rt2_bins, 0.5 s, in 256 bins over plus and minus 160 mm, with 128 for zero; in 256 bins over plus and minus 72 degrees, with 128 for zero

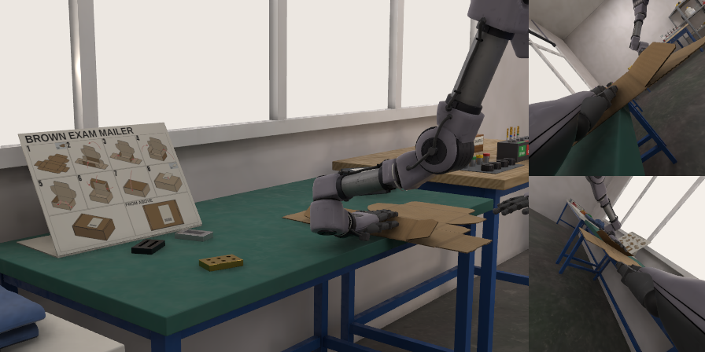R 181 -345 775, 23 25 -94, 63 70 34, 30, tips 55 104 74, 30 143 97, 5 153 102, -20 142 102, -44 122 85. L 416 61 765, 3 -53 -85, 0 85 -53, 34, tips 55 -104 74, 31 -148 89, 5 -158 96, -20 -146 95, -45 -123 81. Base. Camera -468 1494 1221, 65 -75 -16, -76 -66 0

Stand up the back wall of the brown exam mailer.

0 127 128 129 128 128 128 178 128 128 128 128 128 128 128 128 128 128 128 128 128 128 128 128 128 128 128 128 128 209 128 128 128 128 130 130 128 130 130 128 129 129 128 129 130 128 128 128
